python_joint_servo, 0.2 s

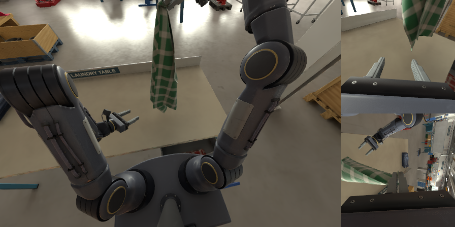R joints -11 28 -2 31 44 110 -153, 470 -98 1468, -4 86 -50, -2 50 87, 3. L joints -23 40 -53 134 -73 -73 16, 429 133 1003, 59 -70 -41, -76 -64 0, 65. Torso joints 570. Base. Head -12 57. Camera 41 -14 1570, 53 -11 -84, -20 -98 0
right.servo_j([-0.185, 0.483, -0.027, 0.537, 0.763, 1.923, -2.669])
right.gripper.move(0.003)
left.servo_j([-0.407, 0.694, -0.919, 2.345, -1.279, -1.283, 0.271])
left.gripper.move(0.065)
torso.move(0.570)
base.move(0.000, 0.000, 0.000)
head.move(-0.202, 1.002)

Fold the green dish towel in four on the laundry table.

right.servo_j([-0.179, 0.510, -0.015, 0.497, 0.775, 1.959, -2.669])
right.gripper.move(0.006)
